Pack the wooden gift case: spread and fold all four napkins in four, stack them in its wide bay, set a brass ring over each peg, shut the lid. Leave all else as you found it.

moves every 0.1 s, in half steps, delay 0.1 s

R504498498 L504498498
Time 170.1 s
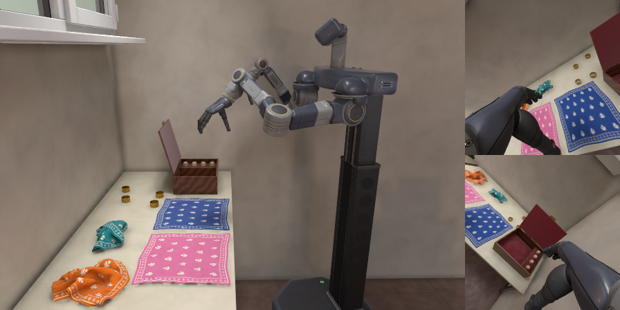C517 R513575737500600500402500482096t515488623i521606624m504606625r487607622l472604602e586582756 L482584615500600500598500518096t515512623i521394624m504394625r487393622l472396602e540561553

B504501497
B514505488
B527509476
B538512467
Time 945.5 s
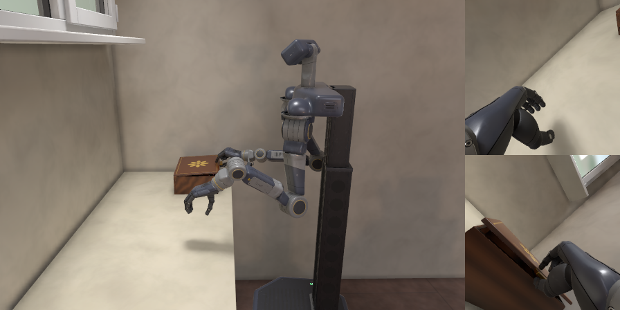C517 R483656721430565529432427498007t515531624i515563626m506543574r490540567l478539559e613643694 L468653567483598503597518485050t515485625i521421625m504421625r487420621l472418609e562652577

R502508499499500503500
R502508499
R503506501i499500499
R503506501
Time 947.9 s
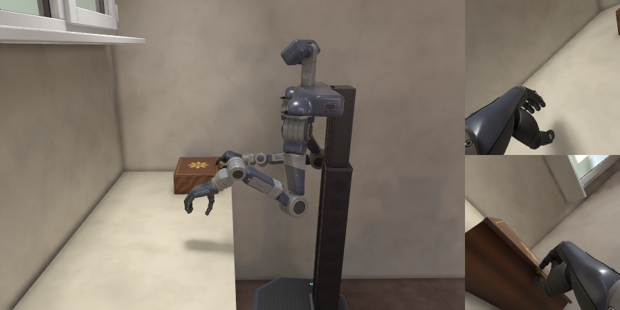C517 R484659720428563529433425498007t515532624i515565625m507544565r490541557l478541552e616641697 L468653567483598503597518485050t515485625i521421625m504421625r487420621l472418609e562652577

R524496503500500496500t500491501i500507500m500500502r500500502l500500501
R525496500500500496500t500482501i500517501m500501504l500500503
R525496500500500496500t500476501i500523501m500499505r500500504l501498505
R524494498500500496500t500476500i500522500m499500506r500499504l500499503
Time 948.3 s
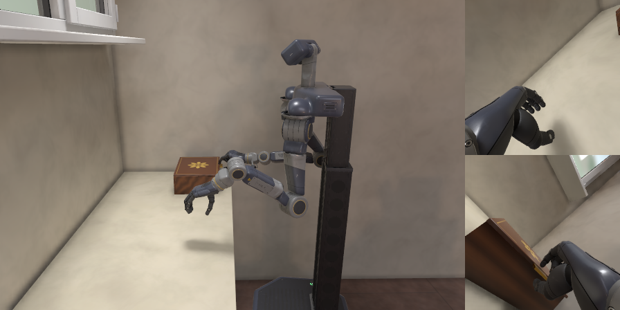C517 R489659721431566529431428498025t515520625i515576625m507544568r490541559l478541554e620638696 L468653567483598503597518485050t515485625i521421625m504421625r487420621l472418609e562652577

R526494497501500493500m499499505
R524494498501500493500r500500502l500500502
R520494499501500493500m500500502r500500502
R517492498500500491500i500501500
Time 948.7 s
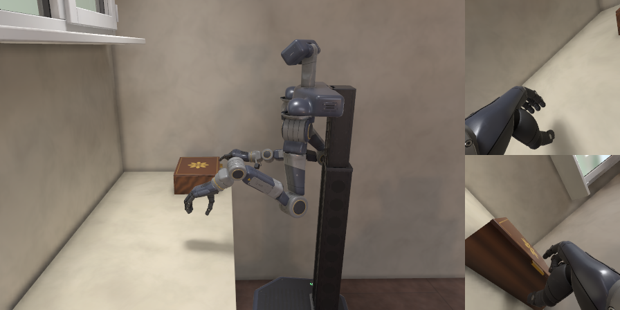C517 R494658720434569529427431498053t515500624i515594625m506543574r491540563l478540558e623636692 L468653567483598503597518485050t515485625i521421625m504421625r487420621l472418609e562652577

R516490496500500491500r500500502
R513486495500500491500
R512484496500500491500r500500502l501499501e493502461
R510484497500500491500e491502462
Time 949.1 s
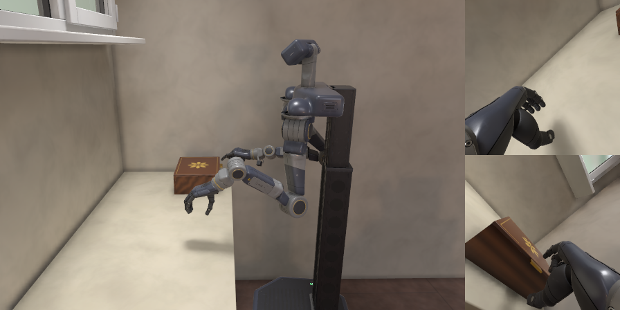C517 R497656719439574529423437498054t515499624i515594625m506543574r491540565l478540559e623636684 L468653567482598503597518485050t515485625i521421625m504421625r487420621l472418609e562652577

R510484497500498491500e488502465
R509482495500498491500e487504471
R507480496500500491500
R507480496500500491500
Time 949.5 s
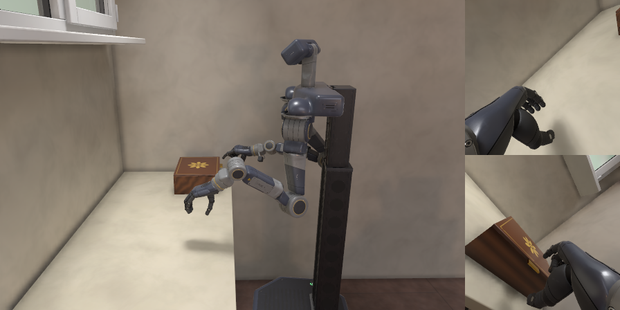C517 R499652718444578529418442498054t515499624i515594625m506543574r491540566l479539560e620636677 L468653567483598503597518485050t515485625i521421625m504421625r487420621l472418609e562652578

R504480495500500491500
R504482495501500493500
R504484498501500493500
R504486498499500494500
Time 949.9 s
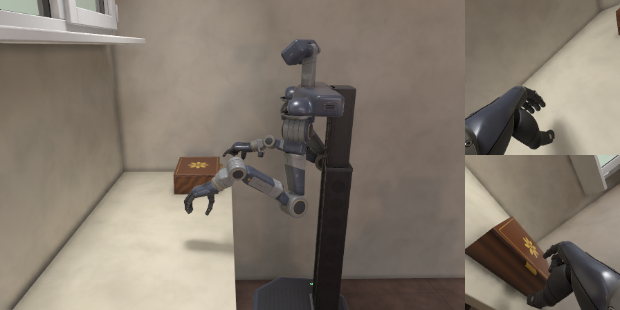C517 R500648717450581530415448497054t515499624i515594625m506543574r491540566l479539560e617638674 L468653567482598503597518485050t515485625i521421625m504421625r487420621l472418609e562652577

R502490499500500496500
R502494499
hold
R503498501
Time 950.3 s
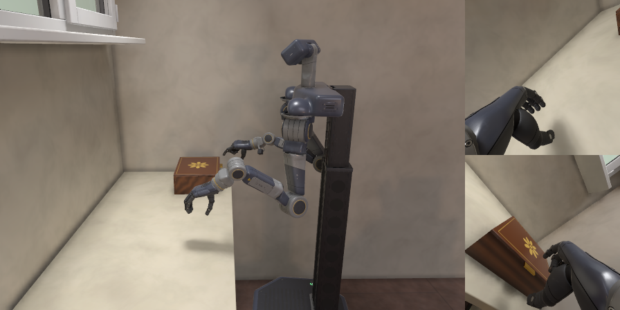C517 R500647717452582530413450497054t515499624i515594625m506543574r491540566l479539560e615639674 L468653567483598503597518485050t515485625i521421625m504421625r487420621l472418609e562652577

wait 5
R501498502
hold
hold
hold
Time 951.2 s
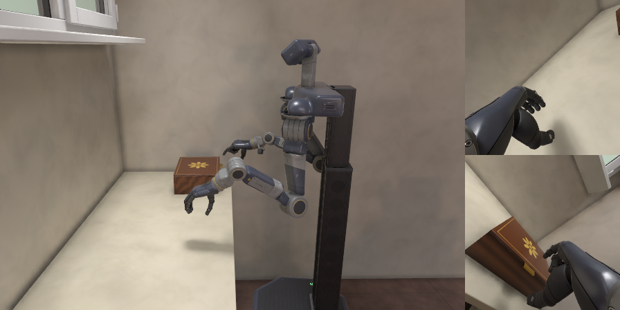C517 R500647717452582530413450497054t515499624i515594625m506543574r491540566l479539560e615639674 L468653567483598503597518485050t515485625i521421625m504421625r487420621l472418609e562652577

R502500499
hold
hold
hold
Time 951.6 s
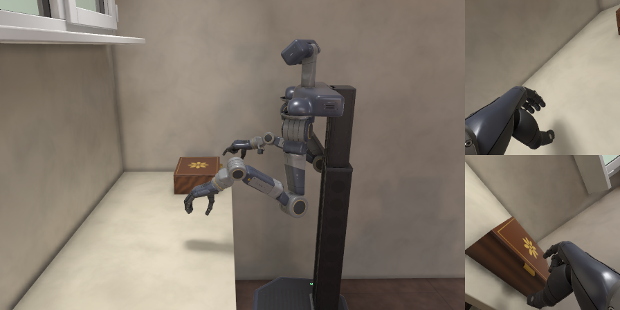C517 R500647717451582530413450497054t515499624i515594625m506543574r491540566l479539560e615639674 L468653567483598503597518485050t515485625i521421625m504421625r487420621l472418609e562652577

hold
hold
hold
hold
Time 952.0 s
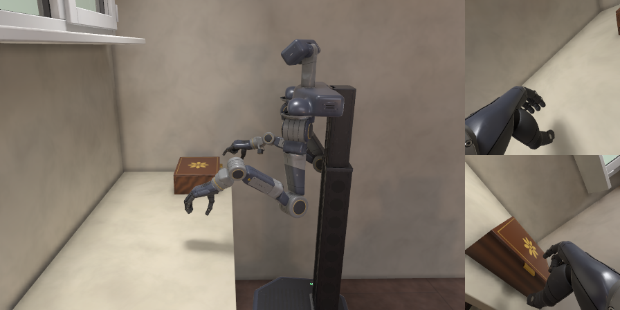C517 R500647717452582530413450497054t515499624i515594625m506543574r491540566l479539560e615639674 L468653567483598503597518485050t515485625i521421625m504421625r487420621l472418609e562652577

done
